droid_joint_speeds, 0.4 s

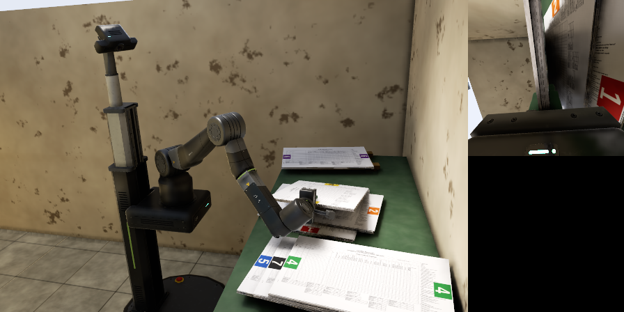R joints 35 68 61 -118 -100 -45, 657 -139 939, 14 96 -24, -4 -24 -97, 11. Torso joints 433. Base. Camera 777 -1440 1562, -28 90 -33, 96 28 -6

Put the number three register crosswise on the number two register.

[0.00, 0.00, 0.00, 0.00, -0.01, 0.00, 0.16, 0.000, 0.000, 0.000, 0.000]
